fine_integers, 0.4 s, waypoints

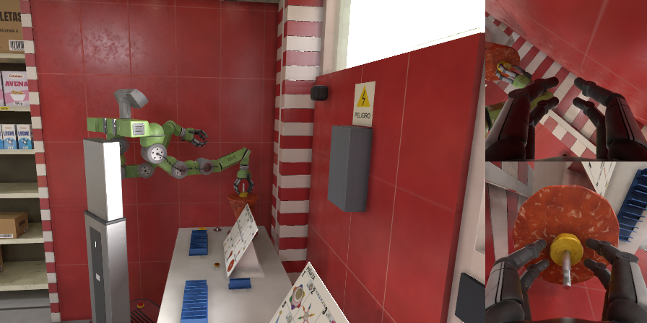R 672 -330 307, -2 -1 -100, -89 45 1, 59, tips 19 -38 147, 18 38 146, -18 37 146, -18 -37 146. L 544 -84 638, 89 -30 -35, 45 38 81, 23, tips 19 19 146, 18 -20 147, -18 -20 147, -18 20 147. Base. Camera -834 -1679 864, 73 66 -17, 67 -74 1
67153,-33007,30707,16399,-26577,-79,5945,1861,-3786,14653,1842,3758,14640,-1842,3725,14634,-1842,-3746,14637,54433,-8373,63819,12381,15198,4742,2297,1867,1940,14622,1842,-1957,14682,-1842,-1951,14673,-1842,1956,14652,0,0,0

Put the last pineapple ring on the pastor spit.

66995,-31493,42227,16418,-26592,-55,6225,1861,-3906,14653,1842,3876,14642,-1842,3841,14635,-1842,-3946,14637,54408,-8374,63826,12379,15199,4738,2303,1867,1950,14706,1842,-1988,14637,-1842,-2033,14655,-1842,1963,14648,1,5,7
